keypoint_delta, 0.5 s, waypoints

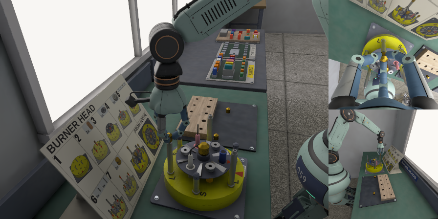R -9 403 540, -2 100 1, 38 0 93, 11, tips 0 -12 145, 13 7 146, -12 8 145. Base. Camera 1448, -3 51 86, 100 5 0

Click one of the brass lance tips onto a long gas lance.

R500515500494500485506500514t500526482i465480468m534481470
